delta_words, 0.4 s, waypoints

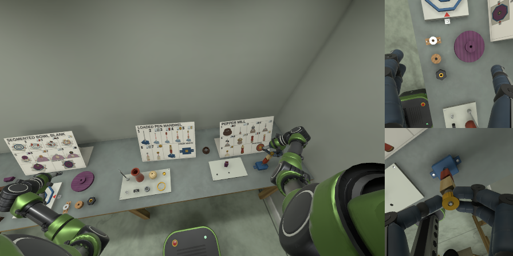R 525 846 473, 7 100 -3, 96 -7 -27, 13, tips 0 -16 128, 12 14 129, -12 15 130. L -731 768 232, -36 93 10, 8 -8 99, 126, tips 0 75 145, 12 -74 147, -12 -74 147. Base. Camera 1037, 0 77 64, 100 0 0

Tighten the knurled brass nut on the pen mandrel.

R left 2 up 1 near 1 tipaway 1 cw 52 close 13t500512493i500492496m500489495 L right 0 B500500500
